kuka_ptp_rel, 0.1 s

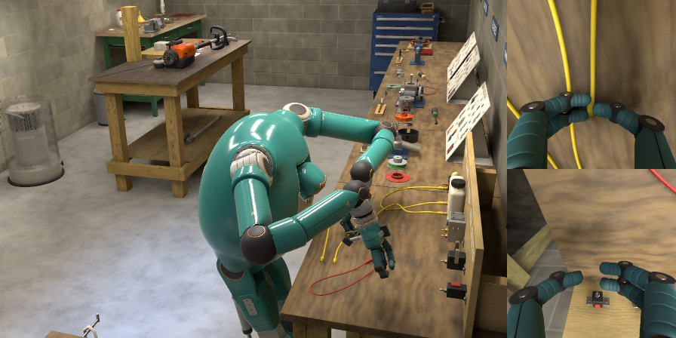R joints 37 78 -17 129 64 -91 -39, 438 -346 105, 41 -10 -90, 2 99 -10, 21, tips 0 -20 129, 12 18 130, -12 18 130. L joints 85 36 -79 121 77 -86 -94, 310 24 -1, -1 0 -100, 96 -29 -1, 2, tips 0 10 128, 12 -8 130, -12 -11 130. Torso joints 471. Base. Camera 520 -1679 954, -30 88 -38, 95 31 -3

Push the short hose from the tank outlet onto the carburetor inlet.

R: PTP_REL {A1 -0.06, A2 0.05, A3 0.05, A4 0.10, A5 0.02, A6 0.00, A7 0.06}
R: GRIP(20.9)
L: PTP_REL {A1 0.43, A2 0.18, A3 0.48, A4 0.35, A5 0.66, A6 -0.35, A7 0.18}
L: GRIP(0.0)
